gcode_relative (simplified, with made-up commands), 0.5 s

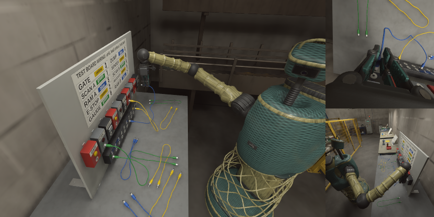R 576 -764 248, -4 2 -100, 54 84 0, 12. Base. Camera 969 321 831, -37 -72 -58, -90 44 2

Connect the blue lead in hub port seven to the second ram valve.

G91 G1 X19.7 Y-11.6 Z-0.2 A0.0 B0.0 C0.0 S0.0
